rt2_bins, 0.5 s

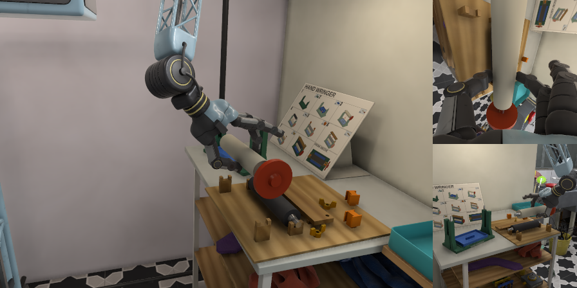R 506 181 173, 69 6 -72, 72 6 69, 43, tips 0 -35 176, 30 97 176, 0 31 177, -30 97 176. Camera 203 -541 471, 28 90 -33, 96 -29 3

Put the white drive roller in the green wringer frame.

0 153 204 168 127 132 141 209 128 128 128 128 128 128 128 128 128 128 128 128
